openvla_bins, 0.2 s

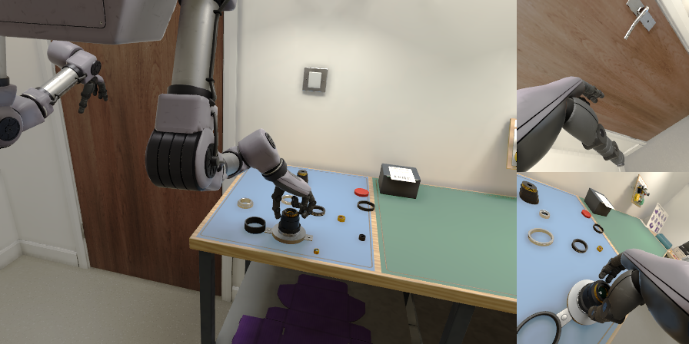R 87 110 951, -5 92 39, 96 -6 27, 55, tips 15 11 124, 24 81 125, 5 82 125, -12 42 60, -27 39 55. L -558 -233 1194, -29 75 59, -24 54 -81, 96, tips 15 12 123, 26 -105 124, 5 -106 125, -16 -106 122, -40 -102 103. Base. Camera 544, 5 -91 -40

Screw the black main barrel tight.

127 128 128 132 49 94 144 128 128 128 128 128 128 128 128 128 128 127 130 128 128 129 128 128 128 128 128 128 255 128 128 128 128 128 128 128 128 128 128 128 128 128 128 128 128 128 128
